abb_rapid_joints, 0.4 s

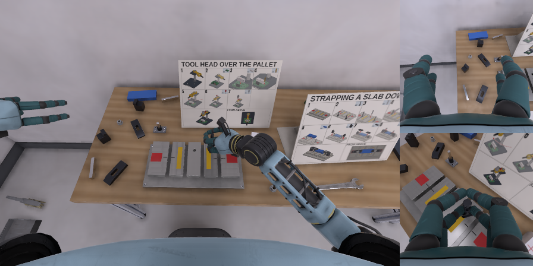R joints 1 27 -34 118 25 -53 88, 456 -38 951, 55 53 -65, 69 -73 0, 0, tips 19 -6 131, 19 7 130, -19 13 131, -19 -10 132. L joints -25 41 47 131 63 -74 87, 438 436 1137, 76 -7 -65, -9 -100 0, 112, tips 19 66 131, 19 -66 131, -19 -66 131, -19 66 131. Torso joints 818. Base. Head 0 57. Camera 123 0 1504, 54 0 -84, 0 -100 0
T_ROB_R: MoveAbsJ [1.1,27.0,-33.6,118.1,25.3,-52.6,87.9], vmax, fine, tool0;
T_ROB_R: g_MoveTo 0.0;
T_ROB_R: Set_thumb [18.6,-6.4,130.6];
T_ROB_R: Set_index [18.6,6.9,130.1];
T_ROB_R: Set_middle [-18.6,13.3,131.3];
T_ROB_R: Set_ring [-18.6,-10.0,131.7];
T_ROB_L: MoveAbsJ [-25.3,41.4,46.7,130.8,62.9,-73.6,86.5], vmax, fine, tool0;
T_ROB_L: g_MoveTo 111.7;
T_ROB_L: Set_thumb [18.6,66.1,131.1];
T_ROB_L: Set_index [18.6,-66.1,131.0];
T_ROB_L: Set_middle [-18.6,-66.1,131.0];
T_ROB_L: Set_ring [-18.6,66.0,131.1];
Set_torso [817.9];
Set_base [0.0,0.0,0.0];
Set_head [0.0,57.2];

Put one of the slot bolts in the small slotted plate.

T_ROB_R: MoveAbsJ [1.2,27.0,-33.6,118.1,25.3,-52.7,87.9], vmax, fine, tool0;
T_ROB_R: Set_thumb [18.6,-5.2,129.3];
T_ROB_R: Set_index [18.6,3.8,128.9];
T_ROB_R: Set_middle [-18.6,6.5,128.9];
T_ROB_R: Set_ring [-18.6,-3.2,129.1];
T_ROB_L: MoveAbsJ [-25.3,41.4,46.7,130.7,63.0,-73.6,86.4], vmax, fine, tool0;
T_ROB_L: Set_thumb [18.6,66.1,131.0];
T_ROB_L: Set_index [18.6,-66.2,131.0];
T_ROB_L: Set_ring [-18.6,66.2,131.0];
Set_base [3.6,-10.0,-0.1];
